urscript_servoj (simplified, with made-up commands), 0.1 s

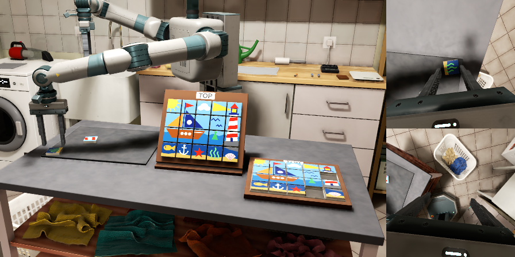R joints 117 53 -96 116 -69 97 -96, 509 -280 300, 0 0 -100, -36 -93 0, 128. L joints 90 16 -107 42 102 -79 89, 809 214 54, 0 0 -100, 89 -45 -1, 60. Torso joints 669. Base. Camera 1040 1654 610, -48 -81 -35, -86 51 0
right: servoj([2.0427, 0.9232, -1.6810, 2.0159, -1.2001, 1.6900, -1.6721])
right: rq_move(0)
left: servoj([1.5709, 0.2767, -1.8610, 0.7363, 1.7854, -1.3783, 1.5468])
left: rq_move(135)
set_torso([0.669])
set_base([0.000, 0.000, 0.0000])

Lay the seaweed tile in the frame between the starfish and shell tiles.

left: servoj([1.5650, 0.2658, -1.8594, 0.7214, 1.7807, -1.3718, 1.5340])
set_base([0.000, 0.000, -0.0003])
